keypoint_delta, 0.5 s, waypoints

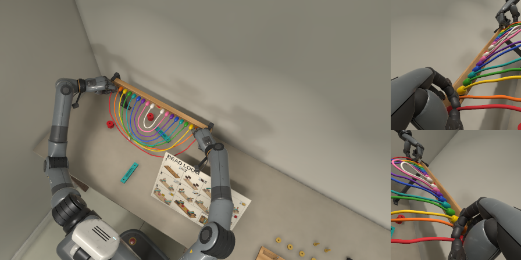R 91 1208 576, -14 86 49, -36 -50 79, 0, tips 17 38 108, 24 51 108, 6 40 82, -14 43 56. L -313 1202 806, 54 80 27, -80 59 -14, 0, tips 17 -38 108, 24 -51 109, 6 -45 63, -14 -43 56. Base. Camera 1465, 6 89 45, 100 -7 0

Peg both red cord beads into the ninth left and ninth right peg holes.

R501495501508498507508497506t501507497i500495497m500499503r500500500 L502497504496503501503498503t501491495i499508495m500500500r500501501 B500500500
